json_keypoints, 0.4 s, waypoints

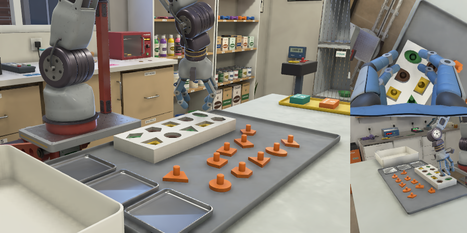R 649 208 84, -20 32 -93, 87 49 -2, 42, tips 18 -30 146, 18 29 147, -18 29 146, -18 -29 147. Base. Camera 1270 -583 318, -64 72 -27, 74 67 1
{"arm": {"points": [672.9, 169.7, 194.9, 621.4, 192.4, 84.4, 675.6, 223.1, 83.1], "thumb": [18.4, -29.6, 146.5], "index": [18.4, 28.7, 146.6], "middle": [-18.4, 28.8, 146.5], "ring": [-18.4, -28.7, 146.9]}, "base": [0.0, 0.0, 0.000]}

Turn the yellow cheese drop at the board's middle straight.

{"arm": {"points": [689.4, 92.0, 193.4, 609.6, 109.0, 93.1, 690.4, 160.0, 83.5], "thumb": [18.4, -47.1, 146.5], "index": [18.4, 47.2, 146.7], "middle": [-18.4, 47.2, 146.5], "ring": [-18.4, -47.1, 146.9]}, "base": [0.0, 0.1, 0.000]}
